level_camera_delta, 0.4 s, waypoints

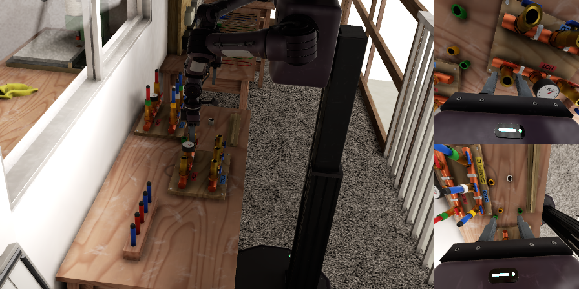R 8 842 1921, 0 100 0, 100 0 -10, 46. L -41 982 1697, 0 100 0, 13 0 -99, 40. Base. Camera 1097, 3 51 86, 100 -6 0

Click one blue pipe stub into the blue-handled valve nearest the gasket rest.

R500500500499500500500 L498477494500492500500 B500500500
